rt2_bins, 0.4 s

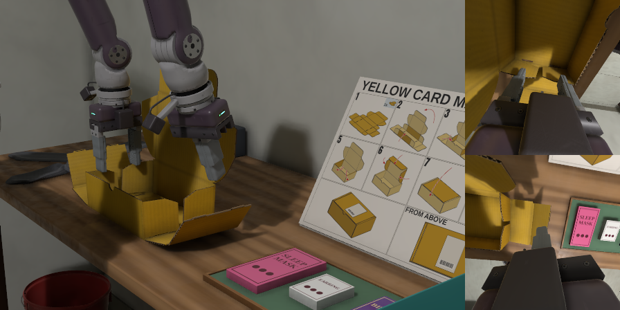R 471 -181 141, 31 1 -95, 32 -94 9, 0. L 456 156 83, 1 1 -100, -100 -3 -1, 67. Base. Camera -161 -1139 475, 55 79 -26, 82 -57 -1

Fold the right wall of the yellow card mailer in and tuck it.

0 131 100 125 180 87 82 254 128 128 128 128 128 128 72 128 128 128
